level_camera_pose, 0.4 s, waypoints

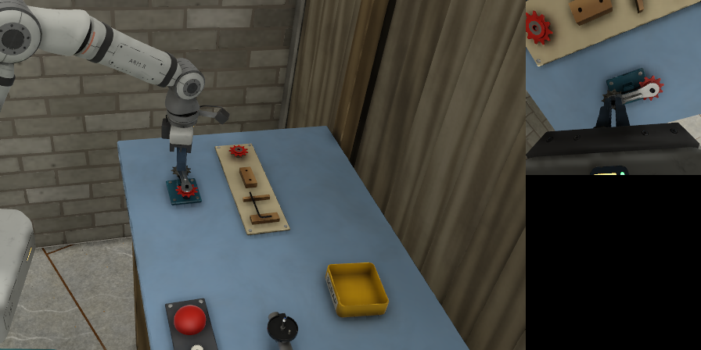R -98 851 1107, 0 100 1, 3 1 -100, 7. Camera 910, 7 61 79, 99 -11 0
R476713527500600501503501400007

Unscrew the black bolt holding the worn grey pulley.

R475711527500600501491501400022
